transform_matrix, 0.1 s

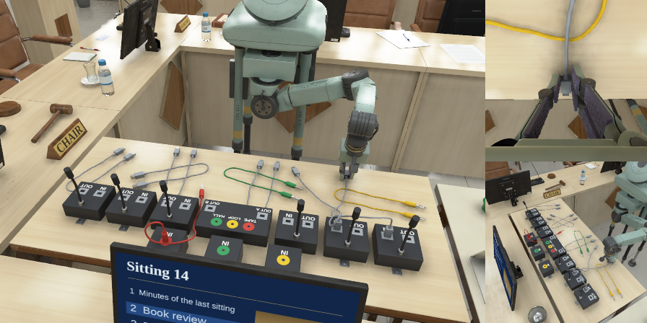R 575 320 24, -30 0 -96, -1 -100 0, 17. Base. Camera 1645 163 827, -79 -14 -60, -19 98 1
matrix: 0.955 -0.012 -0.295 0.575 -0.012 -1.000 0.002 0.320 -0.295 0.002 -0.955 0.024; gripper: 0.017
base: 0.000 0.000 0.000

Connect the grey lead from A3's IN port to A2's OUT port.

matrix: 0.965 -0.012 -0.262 0.575 -0.011 -1.000 0.005 0.321 -0.262 -0.002 -0.965 0.031; gripper: 0.000
